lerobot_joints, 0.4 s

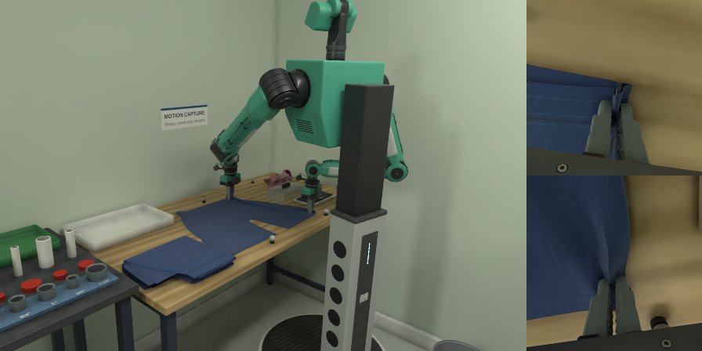R joints -9 26 -44 115 12 -91 35, 277 -142 19, -1 -1 -100, 23 -97 0, 4. L joints 48 7 -68 47 49 -72 52, 658 73 18, 0 0 -100, 24 -97 0, 7. Torso joints 851. Base. Camera -1025 1128 702, 77 -58 -27, -59 -80 3
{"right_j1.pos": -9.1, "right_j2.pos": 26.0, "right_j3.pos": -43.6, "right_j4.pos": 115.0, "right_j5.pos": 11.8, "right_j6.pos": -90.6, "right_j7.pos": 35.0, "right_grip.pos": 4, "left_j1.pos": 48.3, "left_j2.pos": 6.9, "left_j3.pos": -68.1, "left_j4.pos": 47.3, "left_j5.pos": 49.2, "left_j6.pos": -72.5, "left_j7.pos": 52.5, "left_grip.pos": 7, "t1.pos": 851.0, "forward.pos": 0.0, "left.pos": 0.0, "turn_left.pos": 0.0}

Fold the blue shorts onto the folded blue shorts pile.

{"right_j1.pos": -8.4, "right_j2.pos": 24.9, "right_j3.pos": -44.2, "right_j4.pos": 121.5, "right_j5.pos": 11.5, "right_j6.pos": -98.1, "right_j7.pos": 36.2, "right_grip.pos": 0, "left_j1.pos": 48.5, "left_j2.pos": 10.4, "left_j3.pos": -67.3, "left_j4.pos": 54.0, "left_j5.pos": 49.3, "left_j6.pos": -76.1, "left_j7.pos": 54.4, "left_grip.pos": 7, "t1.pos": 851.2, "forward.pos": 0.0, "left.pos": 0.0, "turn_left.pos": 0.0}
